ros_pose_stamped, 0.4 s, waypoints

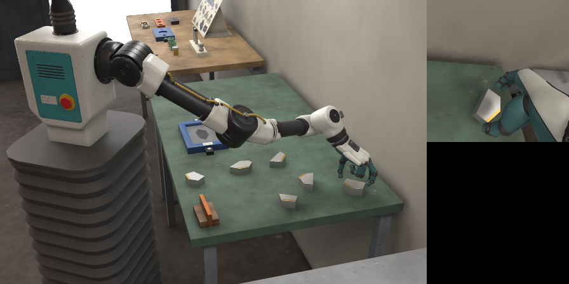R 290 -784 52, 0 0 -100, -12 -99 0, 74, tips 15 2 124, 24 91 125, 6 91 125, -10 40 66, -21 39 60. Base. Camera -1097 -819 918, 82 30 -48, 33 -94 -3
pose: {position: {x: 0.2899, y: -0.7844, z: 0.0518}, orientation: {x: -0.998, y: 0.058, z: 0.001, w: 0.000}}
gripper: {position: 0.0739}
thumb: {thumb_x: 0.0151, thumb_y: 0.0023, thumb_z: 0.1243}
index: {index_x: 0.0237, index_y: 0.0911, index_z: 0.1253}
middle: {middle_x: 0.0061, middle_y: 0.0914, middle_z: 0.1254}
ring: {ring_x: -0.0097, ring_y: 0.0397, ring_z: 0.0656}
little: {little_x: -0.0212, little_y: 0.0393, little_z: 0.0595}
base: {forward: 0.0000, left: 0.0000, turn_left: 0.000}

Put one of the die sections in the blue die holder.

pose: {position: {x: 0.2922, y: -0.7852, z: 0.0282}, orientation: {x: -0.998, y: 0.058, z: 0.001, w: 0.000}}
gripper: {position: 0.0734}
thumb: {thumb_x: 0.0152, thumb_y: 0.0028, thumb_z: 0.1242}
index: {index_x: 0.0237, index_y: 0.0908, index_z: 0.1253}
middle: {middle_x: 0.0061, middle_y: 0.0916, middle_z: 0.1254}
little: {little_x: -0.0206, little_y: 0.0393, little_z: 0.0597}
base: {forward: 0.0000, left: 0.0000, turn_left: 0.001}
